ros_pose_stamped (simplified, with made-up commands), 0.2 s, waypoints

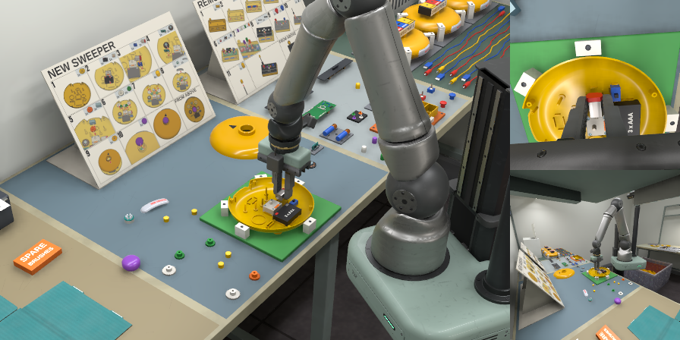R 173 -312 48, 0 0 -100, -53 85 0, 19. Base. Camera 764 989 1112, -30 -76 -58, -93 37 0
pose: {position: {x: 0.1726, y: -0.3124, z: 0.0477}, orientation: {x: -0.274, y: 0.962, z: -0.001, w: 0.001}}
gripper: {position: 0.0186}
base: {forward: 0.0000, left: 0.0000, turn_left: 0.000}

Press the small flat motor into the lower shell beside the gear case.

pose: {position: {x: 0.1728, y: -0.3125, z: 0.0382}, orientation: {x: -0.270, y: 0.963, z: -0.001, w: -0.001}}
gripper: {position: 0.0004}
